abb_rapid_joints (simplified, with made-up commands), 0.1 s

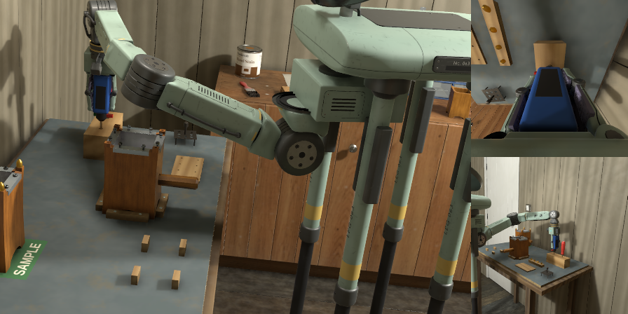R joints 2 110 85 79 69 93 -158, 636 -416 160, -3 -10 -99, 97 -26 0, 41. Torso joints 619. Base. Camera 743 1423 816, -24 -89 -39, -97 21 10
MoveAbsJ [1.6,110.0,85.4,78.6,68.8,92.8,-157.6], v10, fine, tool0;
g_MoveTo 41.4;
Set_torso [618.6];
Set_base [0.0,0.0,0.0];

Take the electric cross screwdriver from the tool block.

MoveAbsJ [2.4,112.2,84.1,75.8,67.2,95.3,-156.6], v150, fine, tool0;
g_MoveTo 28.1;
Set_base [0.1,0.0,0.0];
